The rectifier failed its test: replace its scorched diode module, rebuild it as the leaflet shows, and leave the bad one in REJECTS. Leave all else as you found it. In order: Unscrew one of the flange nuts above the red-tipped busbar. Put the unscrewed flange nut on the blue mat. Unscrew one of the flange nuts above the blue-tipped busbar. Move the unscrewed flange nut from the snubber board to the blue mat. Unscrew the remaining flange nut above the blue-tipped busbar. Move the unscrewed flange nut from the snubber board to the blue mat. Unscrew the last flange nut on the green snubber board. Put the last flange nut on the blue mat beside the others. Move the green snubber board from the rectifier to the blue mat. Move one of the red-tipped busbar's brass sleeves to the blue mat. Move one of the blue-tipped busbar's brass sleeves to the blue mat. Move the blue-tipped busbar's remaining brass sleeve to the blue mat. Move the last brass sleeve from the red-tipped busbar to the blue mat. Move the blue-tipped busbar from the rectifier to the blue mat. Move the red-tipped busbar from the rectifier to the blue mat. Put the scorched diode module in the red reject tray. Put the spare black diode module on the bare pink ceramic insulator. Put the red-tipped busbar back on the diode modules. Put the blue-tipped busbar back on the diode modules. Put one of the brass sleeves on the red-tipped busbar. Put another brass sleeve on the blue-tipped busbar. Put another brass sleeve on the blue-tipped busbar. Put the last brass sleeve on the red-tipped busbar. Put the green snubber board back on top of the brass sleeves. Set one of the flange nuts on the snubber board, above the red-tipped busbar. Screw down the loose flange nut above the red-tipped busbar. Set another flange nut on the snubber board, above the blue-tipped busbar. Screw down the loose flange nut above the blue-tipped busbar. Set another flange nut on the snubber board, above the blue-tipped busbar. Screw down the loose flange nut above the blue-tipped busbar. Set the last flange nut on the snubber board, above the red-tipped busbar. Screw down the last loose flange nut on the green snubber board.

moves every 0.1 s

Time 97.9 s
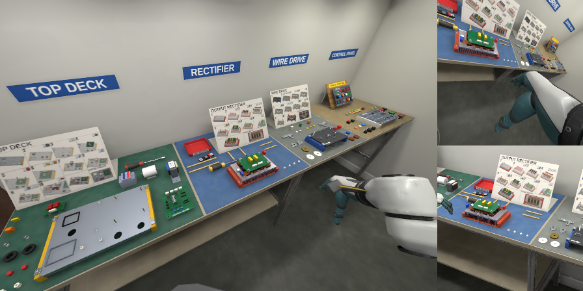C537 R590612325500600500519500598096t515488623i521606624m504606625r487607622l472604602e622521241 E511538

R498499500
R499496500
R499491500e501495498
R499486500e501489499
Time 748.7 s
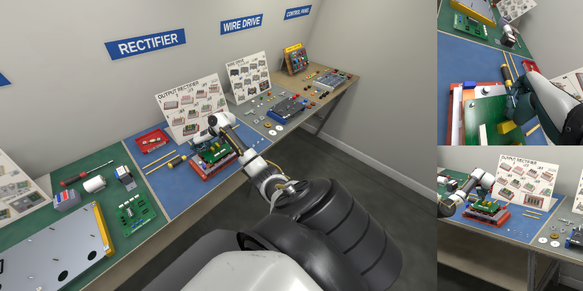C547 R479654381491600499400491496001t518535607i518559608m506543574r490540566l479539559e544616316 E460548

R500498499500499500500t500501498i500496498
Rt501506496i502492495m500500497r500500497l500500498
R500499499500503500500t501510494i502490493
R501499499500522499500i502489493m500500497r500500497l501500497
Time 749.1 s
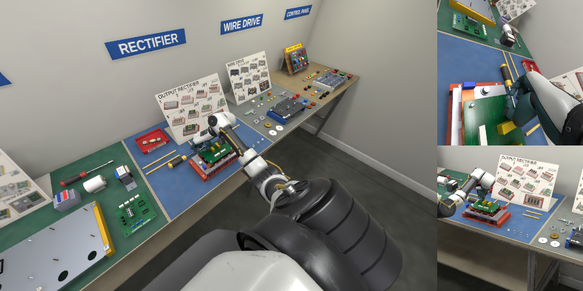C547 R479654381492600499400492500001t518535606i518558608m506543571r490540563l479539557e544616316 E460548

R502499499500542499500t501507496i502492495m500500497r500500497
R502499498501550500500t501509496i502491494m500500497l501501498
R501499498501549500500t501510495i502490493m500500497r500500497l500500498
R501499498501548500500i502489493m500500497l500500498
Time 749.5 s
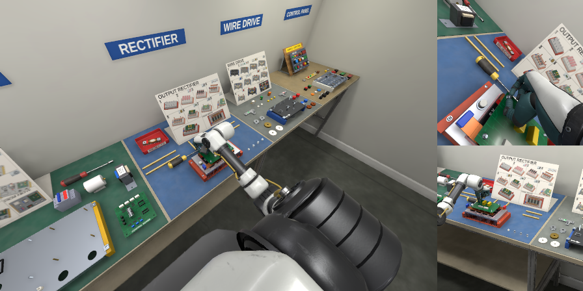C547 R479654382494600505423492563001t518535606i518558608m506543567r490540560l479540554e545625302 E460548

R500498499501548500500m500500497r500501497l500500498
R500498499501548500500m500500497l500501498
R500499499500550499500m500501498r500501498l500501498
R500499499500552499500
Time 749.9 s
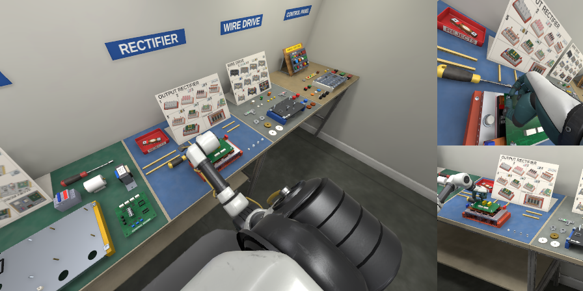C547 R480654382498600507482492598001t519534606i518557608m506544564r490541557l479541552e528631290 E460548

R500499499500554499500m500501499r499501499l500501499
R499499499501553499500
R499498499501537498500
R499498500501516499500t500512494i502489493m500501499r500501499
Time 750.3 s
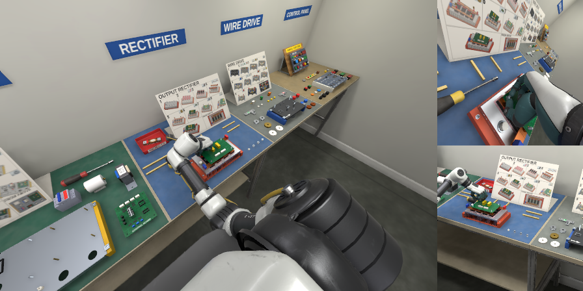C547 R481654381504600507541492591000t517535606i519556607m506544563r490542557l478542551e511628289 E460548

hold
R500498500500500500500
hold
hold
Rt502513494i502489494r500501500
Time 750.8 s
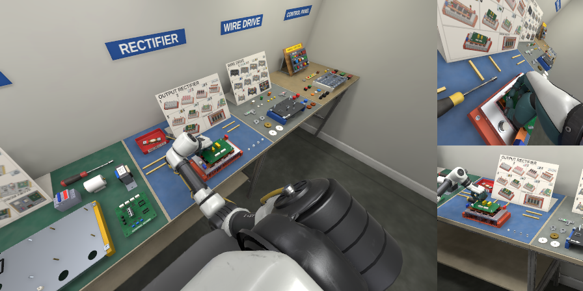C547 R481654381504600507542492590001t517535606i519556607m506545562r490542556l478542551e510627289 E460548

Rt502510495i502492495m500499502r500500501l500499501
Rt501503498i500500498m500498507r500499504l501499504
Rt501497500i499506500m500500508r500498508l501498507
Rt501496500i499507500m500501507r500499505l500499504
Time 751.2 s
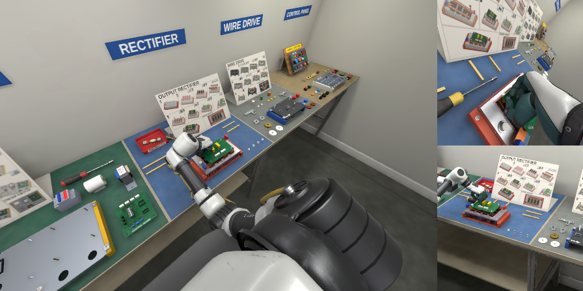C547 R481654381504600508542491590003t517534606i518559607m506544570r490541562l479540556e510627289 E460548

Rt501496501m500501504
R499498499500497500500r500500502l500500502
R499497499500479500500m500500502l501499503
R499497500500459500500t501499500r500500502
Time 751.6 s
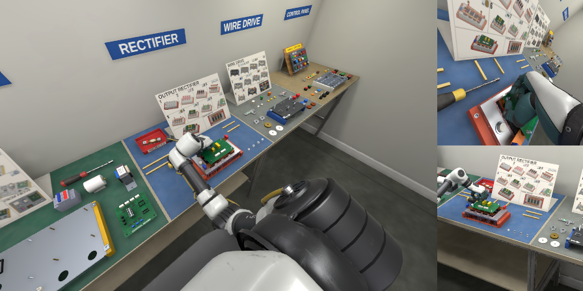C547 R481654381503600508524492597008t518531607i518563607m506545573r490541565l479539559e512628288 E460548

R500496500500448500500m500499501r500500502
R500496500500446501500t500501500m500499501
R499497500500449501500
R498498499500451501500
